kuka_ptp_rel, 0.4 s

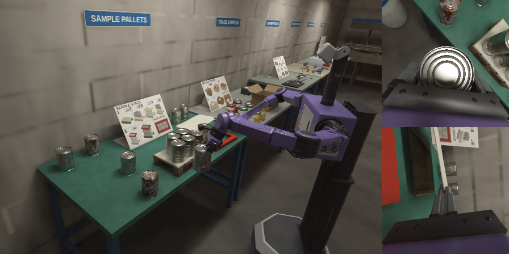R joints 74 73 69 89 -64 39 48, 644 -465 102, 99 -4 -16, 16 0 99, 2. L joints 107 54 73 87 -76 -80 -112, 655 331 235, 45 8 -89, 17 -98 0, 89. Torso joints 724. Base. Camera 562 1333 847, 14 -90 -42, -98 -18 6

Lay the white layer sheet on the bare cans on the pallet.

R: PTP_REL {A1 6.27, A2 -0.53, A3 -0.03, A4 12.96, A5 15.07, A6 8.06, A7 -21.68}
R: GRIP(0.0)
L: PTP_REL {A1 -0.02, A2 -0.09, A3 -0.01, A4 -0.08, A5 0.01, A6 0.00, A7 0.01}
L: GRIP(79.2)
